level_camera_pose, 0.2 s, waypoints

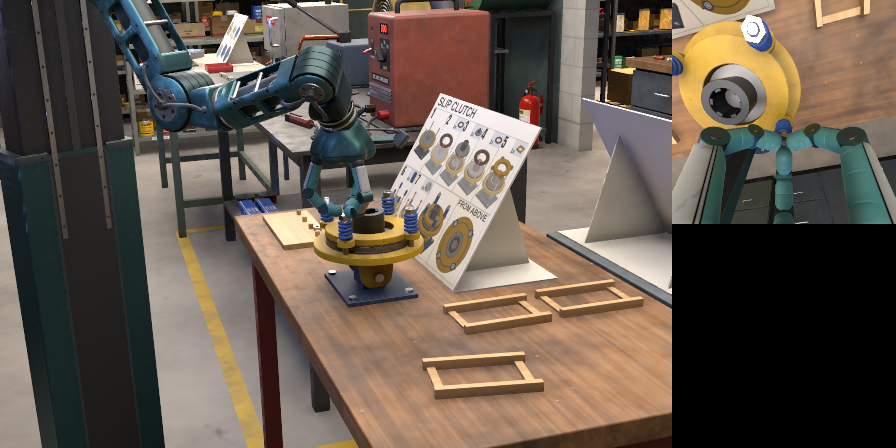R 1 383 1289, 1 100 0, -46 0 -89, 8, tips 0 -12 135, 11 6 136, -11 6 135. Base. Camera 529, -1 29 96, 100 4 0
R500596572501600500454500411008t500500500i500500500m500500500 B500500500

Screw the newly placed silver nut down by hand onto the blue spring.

R500598572500600500430500429010t500499502i500500501m499500502
